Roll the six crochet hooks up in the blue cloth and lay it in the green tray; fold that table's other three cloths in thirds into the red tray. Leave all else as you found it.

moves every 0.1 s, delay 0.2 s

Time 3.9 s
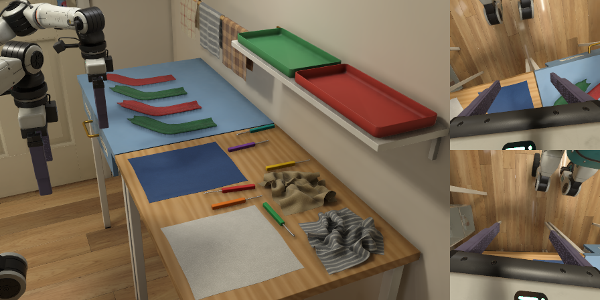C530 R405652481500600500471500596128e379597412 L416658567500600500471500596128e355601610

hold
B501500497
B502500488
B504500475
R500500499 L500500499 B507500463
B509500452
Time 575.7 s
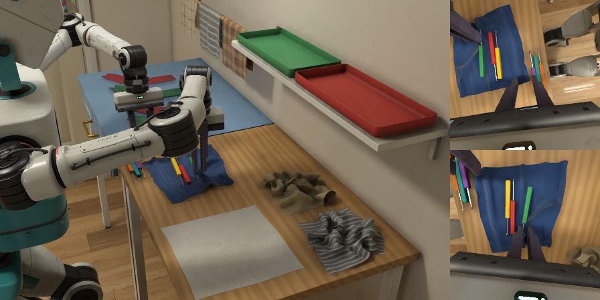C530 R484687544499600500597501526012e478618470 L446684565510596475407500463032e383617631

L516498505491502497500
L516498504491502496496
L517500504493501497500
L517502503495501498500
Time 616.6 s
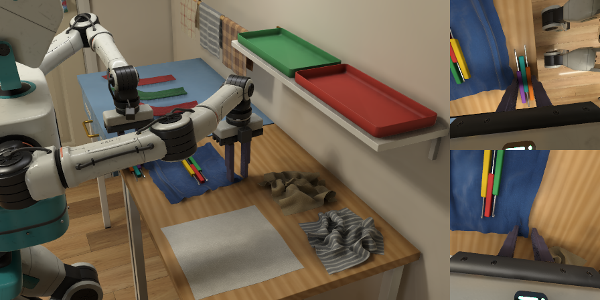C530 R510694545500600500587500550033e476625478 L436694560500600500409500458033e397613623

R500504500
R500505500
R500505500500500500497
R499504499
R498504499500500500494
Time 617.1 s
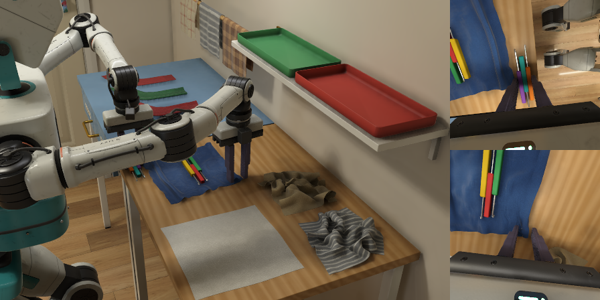C530 R510694545500600500587500550033e476626478 L436694560500600500409500458033e397613623

R498504499
R498504499500500500491
R498504499
R498504499500500500497
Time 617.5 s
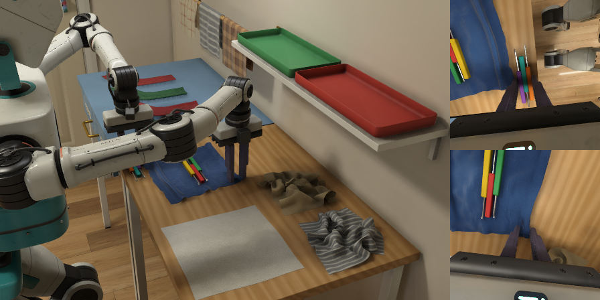C530 R510694545500600500587500550022e477626477 L436694560500600500409500458033e397613623

hold
R498504499500500500496
R497505498
R498504499500500501496
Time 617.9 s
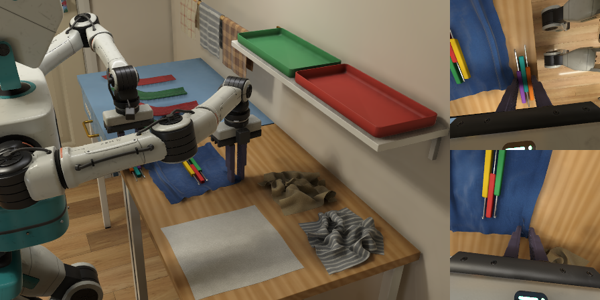C530 R509694545501600500587499550015e477625476 L436694560500600500409500458033e397613623

R498504499
R498504499500500500497
R497505498
R498504498500500500497
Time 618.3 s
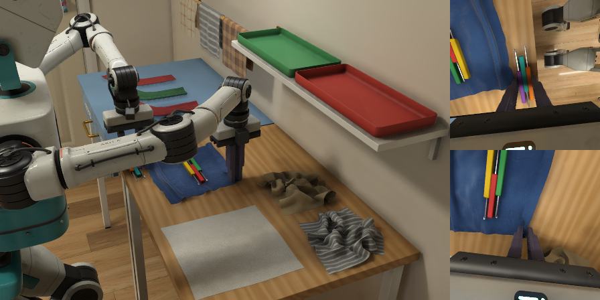C530 R508694544500600500587500550007e477625476 L436694560500600500409500458033e397613623

R498505498
R498505499
R497505498
hold
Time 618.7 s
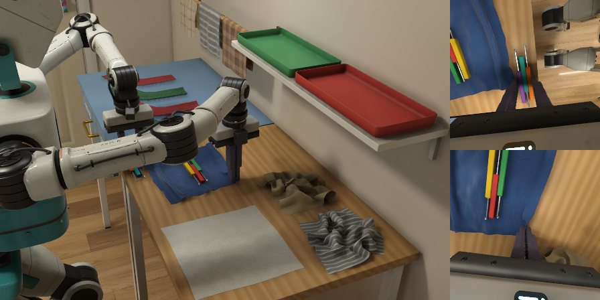C530 R508694544501600500587499550003e478625474 L436694560500600500409500458033e397613623

hold
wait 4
R498503499501500502500 L501497500
R498502499503501503500 L501494501
R498501499504501503500 L501491501
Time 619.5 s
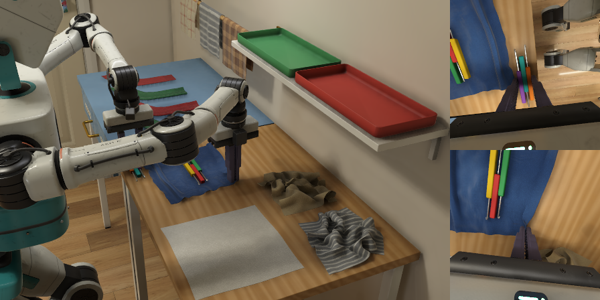C530 R507694544501600501587499550003e478625474 L436693560500600500409500458033e397613623

R498500499504501503500 L501489500
R499499500506501503500 L502490500e498492498
R500499500508501504500 L503492501
R500499499508501504500 L505493500
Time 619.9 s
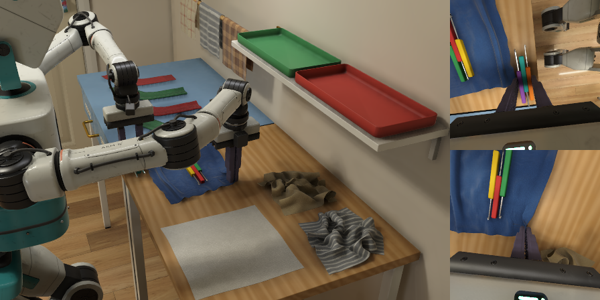C530 R507694543496600507588500548003e479626469 L436689560500600500409500458033e396611623

R500499500508501504500 L509495500
R499499500509501504500 L513497500
R500499499509501504500 L515497499
R500499499508501504500 L517497499
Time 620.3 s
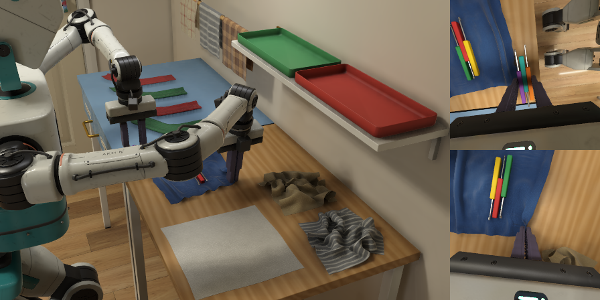C530 R507694543490598519588500547003e481629461 L439687561500600500409500458033e397610622

R500500500508501504500 L518497500
R500500500508501504500 L519498499
R500500499508501504500 L520498499
R501499500508501504500 L520498499
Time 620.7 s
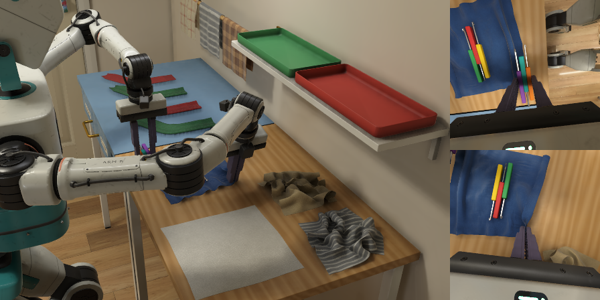C530 R507693543485594531589499545003e482633454 L447685560500600500409499458033e401610619

R500500500508501504500 L519498499
R500500500508501504500 L518498499
R500500499508501504500 L518499499
R501500499505500502500 L517500498
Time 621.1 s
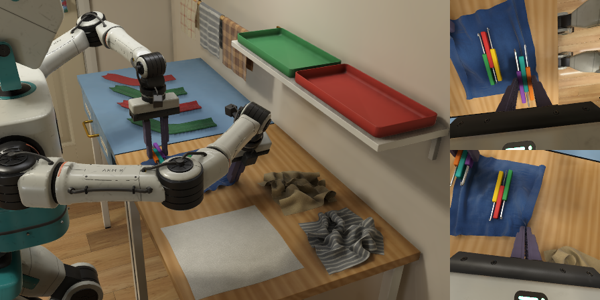C530 R507693543480588543590499544003e482637448 L456684560500600500409499458033e406611615

L515501498
L515502498
L516503497
L516504497
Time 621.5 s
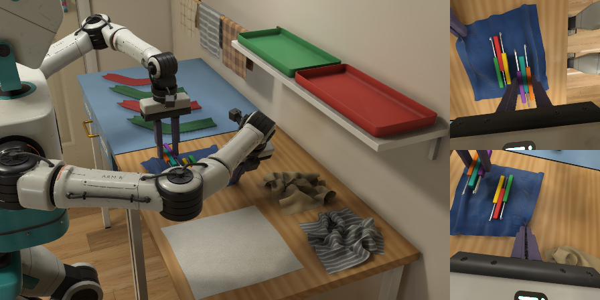C530 R507693543478585548590499544003e482638446 L463684559500600500409500458033e410612611

L516504497
L516503497
L515503497
L514504497
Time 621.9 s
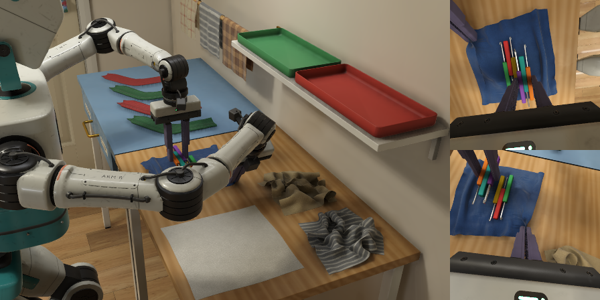C530 R507693543478585548590499544003e482638446 L470686558500600500409500458033e415613607

L514504497
L513503497
L511503497
L509502498
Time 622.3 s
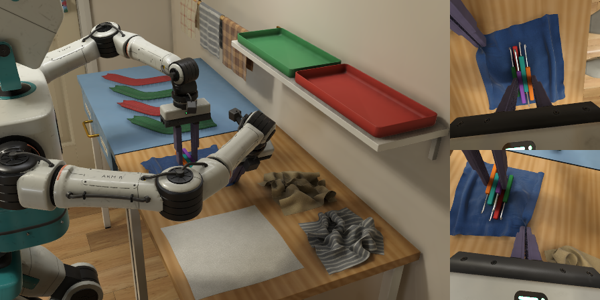C530 R507693543478585548590499544003e482638446 L476688557500600500409499458033e418615603

L507502499
L504501499
hold
hold
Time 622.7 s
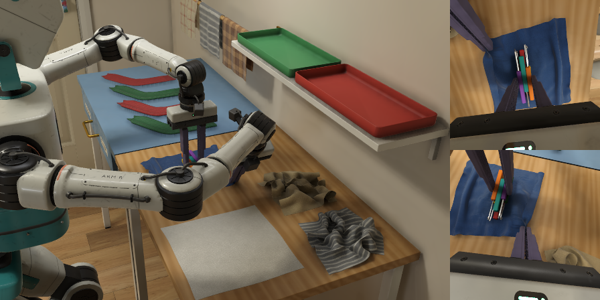C530 R507693543478585548590499544003e482638446 L480689556500600500409500458033e420616601

hold
L500501500e500497499
L500502500
L500503500
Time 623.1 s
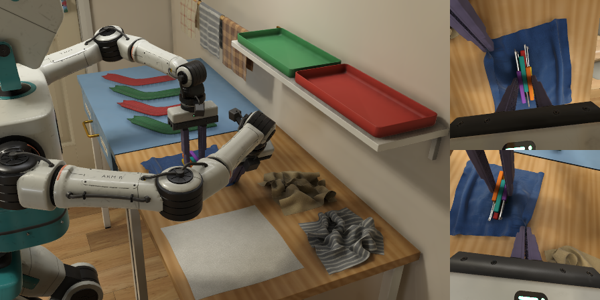C530 R507693543478585548590499544003e482638446 L480689556500600500409500458033e420616600

L500504500
L500503500
L500502500
hold
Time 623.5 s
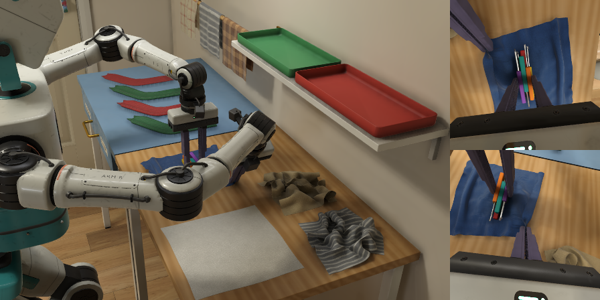C530 R507693543478585548590499544003e482638446 L480690556500600500409500458033e420616600

L500501500
hold
hold
hold
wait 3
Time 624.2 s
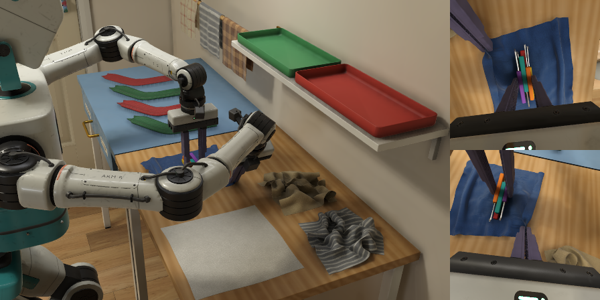C530 R507693543478585548590499544003e482638446 L480691556500600500409500458033e420616600

hold
L500500500500500500509
hold
L500500500500500500510
L500500500500500500504
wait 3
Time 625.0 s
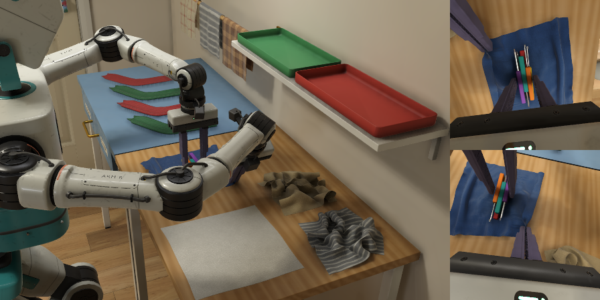C530 R507693543478585548590499544003e482638446 L480691556500600500409500458043e420616600

hold
L500500500500500500505
hold
hold
hold
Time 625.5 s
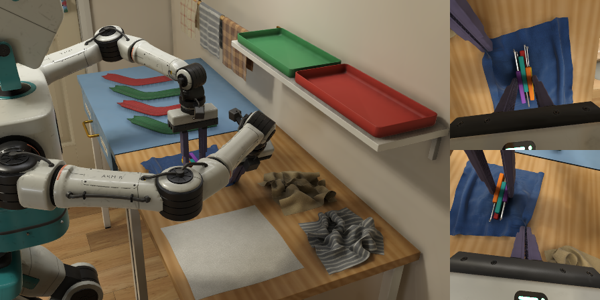C530 R507693543478585548590499544003e482638446 L480690556500600500409500458040e420616600

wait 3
L500496500
L500490500
L500486501
L500486501
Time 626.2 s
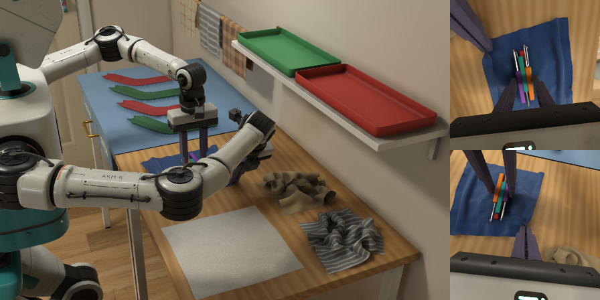C530 R507693543478585548590499544003e482638446 L480689556500600500409500458042e420615600

L503489506
L507494514501501500497
L510497521
L511499526500502500500
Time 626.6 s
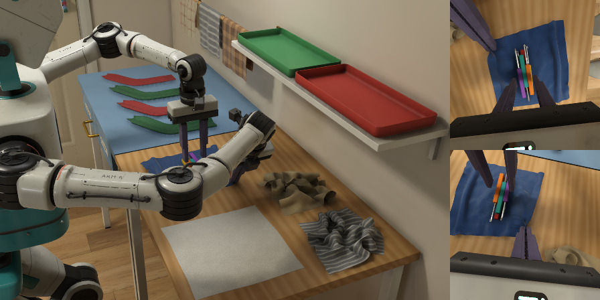C530 R507693543478585548590499544003e482638446 L481684558500600500409500458042e419613601

L513499529500502500500
L514499529500502500497
L513499527
L511499526501502500500
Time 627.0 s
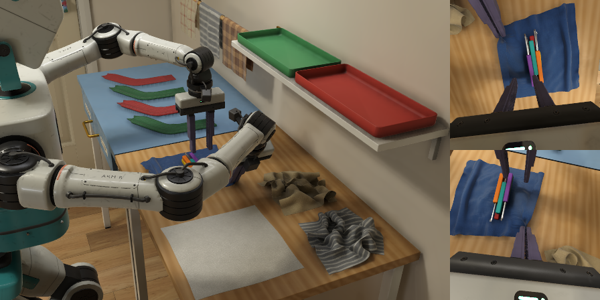C530 R507693543478585548590499544003e482638446 L486683570500600500408500461036e419615602

L510502522
L508506516
L507510513
L507512512500500500497
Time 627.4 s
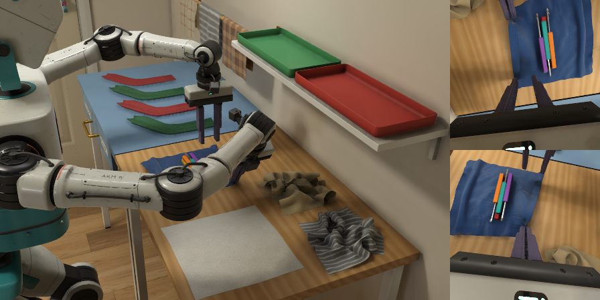C530 R507693543478585548590499544003e482638446 L491683580499600500407500463036e419617602

L506512510500500500497
L505510509
L503507506
hold
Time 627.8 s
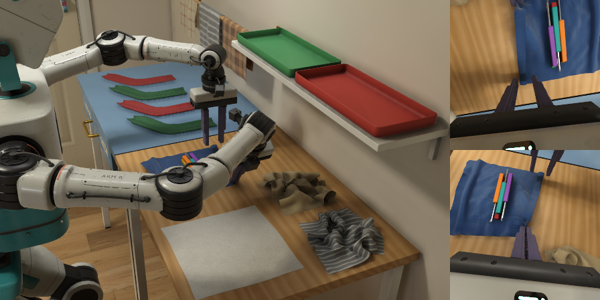C530 R507693543478585548590499544003e482638446 L493688585499600500407499463033e420621601

L500500500
hold
hold
hold
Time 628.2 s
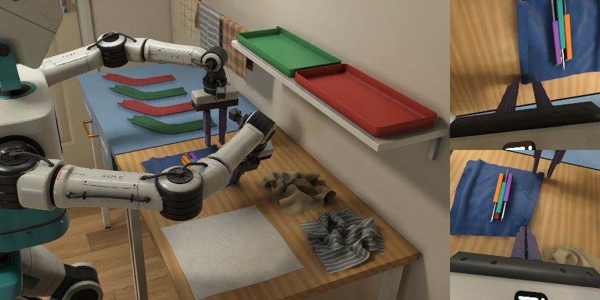C530 R507693543478585548590499544003e482638446 L494690586499600501407500463033e420621601

L500504500
L500508500
L501509500500500499500
L501508500
L500505500
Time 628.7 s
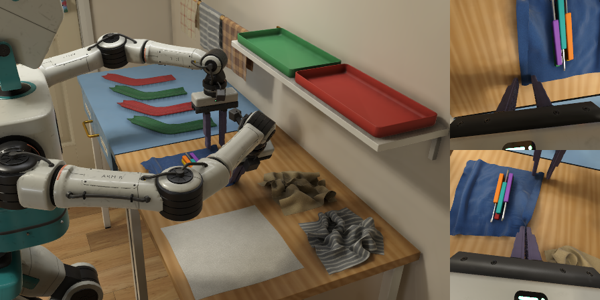C530 R507693543478585548590499544003e482638446 L494692586500600501407500463033e420622602

L500502500499500500500
hold
hold
hold
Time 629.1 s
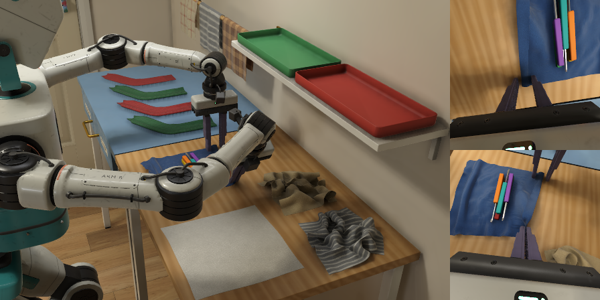C530 R507693543478585548590499544003e482638446 L494693586501600500407500463033e420623603

L500502500
hold
L500502500
L500502500500500500497
L499502499
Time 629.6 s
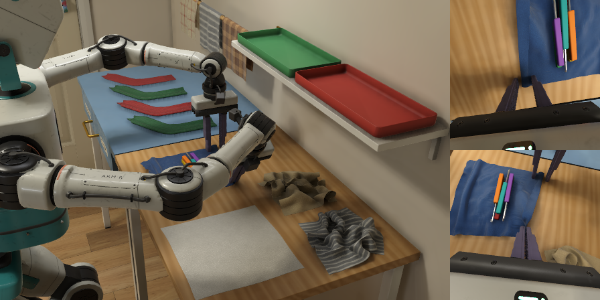C530 R507693543478585548590499544003e482638446 L494694586501600500407500463033e420623603

L498503499500500500493
L498503499
L498503499500500500495
L498503499
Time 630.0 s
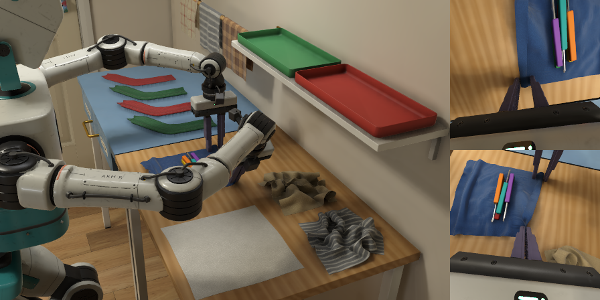C530 R507693543478585548590499544003e482638446 L493694586501600500407501463026e420623603

L498503500500500500496
L497503499
L498503499500500500496
L498503499
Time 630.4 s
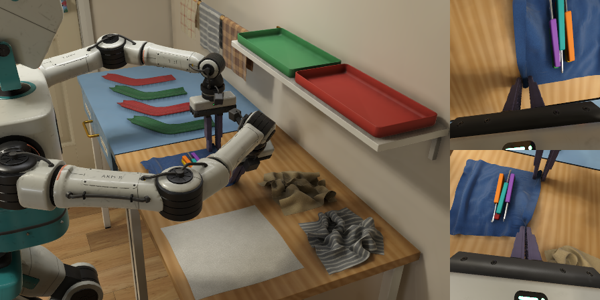C530 R507693543478585548590499544003e482638446 L492694586501600500407501463017e419623604

L498504499500500500497
L497504499
L497504499500500501497
hold
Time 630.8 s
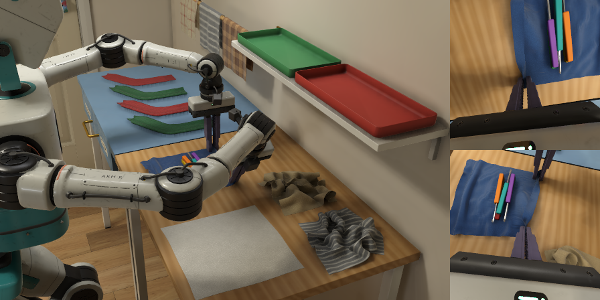C530 R507693543478585548590499544003e482638446 L492694585501600500407501463009e419623605

L498504499
L497504499
L497504499
hold
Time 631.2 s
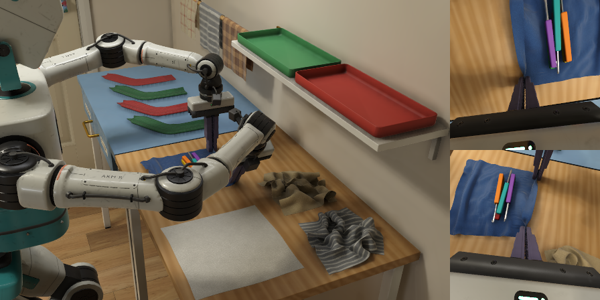C530 R507693543478585548590499544003e482638446 L491694585500600500407501463004e418622605

hold
hold
hold
hold
hold
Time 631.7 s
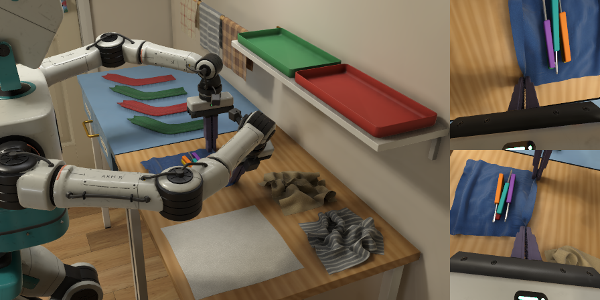C530 R507693543478585548590499544003e482638446 L491694585500600500407501463004e418622605

hold
R499497500499500498500 L497499500500500499500
R498493499499501496500 L496494500500500498500
R497489498499501495500 L496488500501500497500
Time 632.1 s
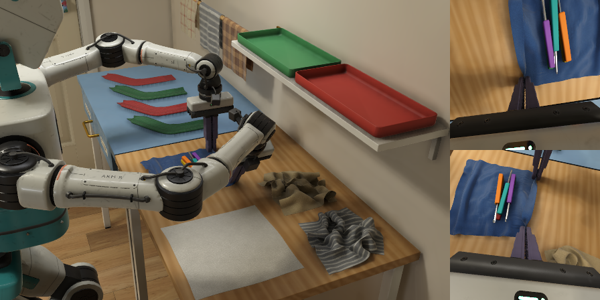C530 R507692542479585548590498544003e482638446 L490694585501600501407501463004e418622606

R497488497499500495500 L496485499501499496500
R495488497499501494500 L493485499502499495500
R493489496499501493500 L491485498502499494500
R492488495500501492500 L489486496503499493500
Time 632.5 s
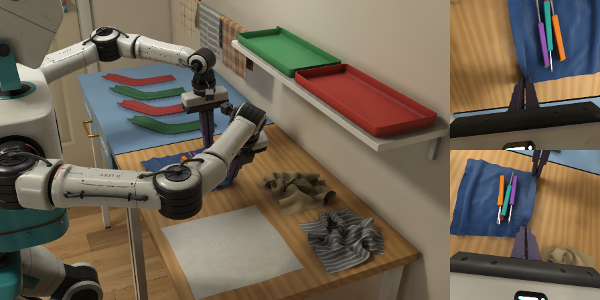C530 R505688541487587547590491542003e482634442 L488688584507600503408508462004e413618610

R491490495500501492500 L489487496503499493500
R491492495500501492500 L488490496503499493500
R491494495500501492500 L488493496503500493500
R490495495499501492500 L487495496503500493500
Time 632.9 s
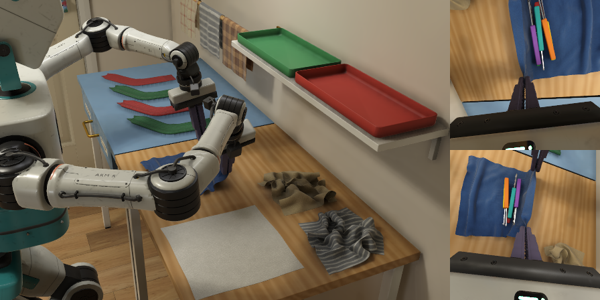C530 R501683539499588547589480541003e481630436 L483683583518598508410520461004e406613616

R490496495500501492500 L487496495502500494500
R489498496500501492500 L487498495503500494500
R489501495500501492500 L487500495503500493500
R490501496500501492500e497492492 L489501495503500493500
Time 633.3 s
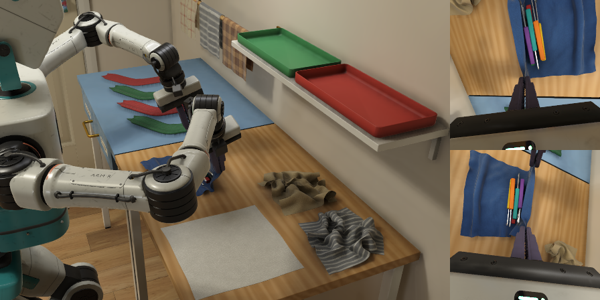C530 R497681537511588547586468539003e479627431 L477681580529595512413531463004e400611620

R492500497500501493500e498493495 L491501496503500494500
R495500498500500496500 L495501498502500496500
L498501499500500499500
hold
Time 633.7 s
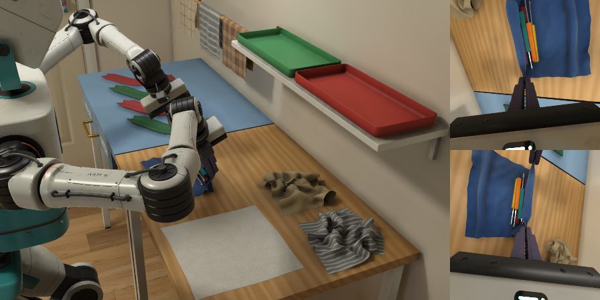C530 R493681535521586547583459538003e479625429 L473681579538591516416541464004e397610622

L500500500
hold
hold
R500500500500500499500
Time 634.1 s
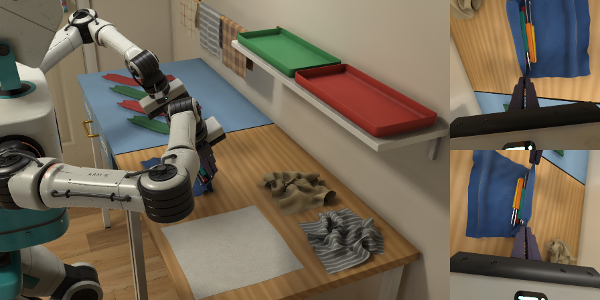C530 R493682535520586547583459538003e479625429 L473681579537591516416540464004e397610622

hold
hold
R497502498501501496500 L497502499502500496500
R495504497502501491500 L494503498504500492500
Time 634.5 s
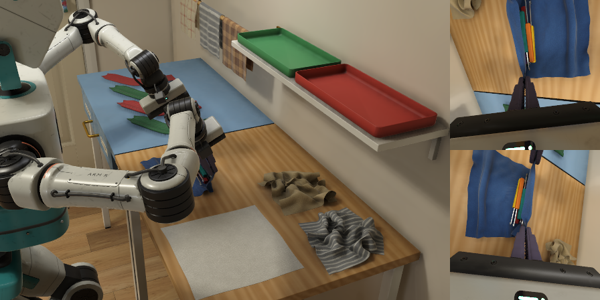C530 R493682535521586547583459538003e479625429 L473681579537592516416540464004e397610622

R493504496502501489500 L493503497504500491500
R493505495502502490500 L493504497504500491500
R494506496501502491500 L494506498504500492500e499499500
R495506498501501493500 L495506498503500493500
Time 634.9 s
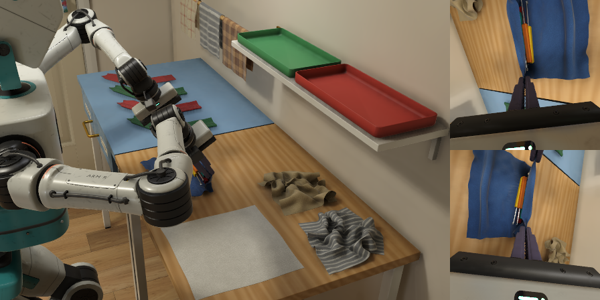C530 R491683534534580549576446535003e478627426 L470683577548585521422553467004e395610623

R496506498501500493500 L496506499503500494500
R497506497501501493500 L496507499503500494500
R497505498502501494500 L497506499502500494500
R497504499502501494500 L497504499502500494500
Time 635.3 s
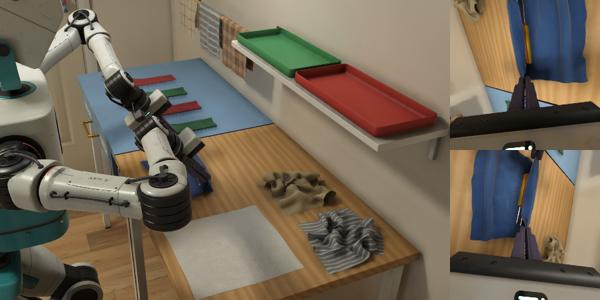C530 R489686533544575550570437533003e478629426 L469686577557578526428562470004e396611623

L498502499
hold
hold
R500500500
